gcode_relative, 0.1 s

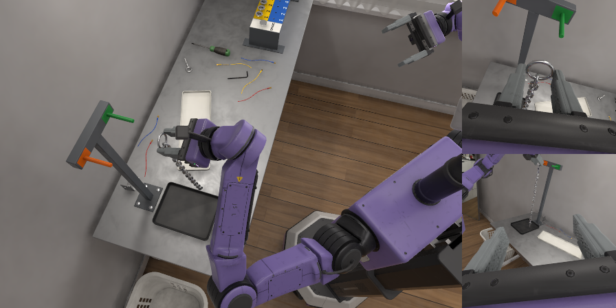R 394 -215 478, 15 99 -7, 91 -11 40, 94. L 474 464 522, 69 52 -49, 65 -75 12, 39. Base. Camera 109 509 1166, 36 -21 -91, -56 -83 -3

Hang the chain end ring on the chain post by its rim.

T2 G91 G1 X-2.4 Y17.5 Z-1.4 A1.5 B0.6 C-0.2 S0.5
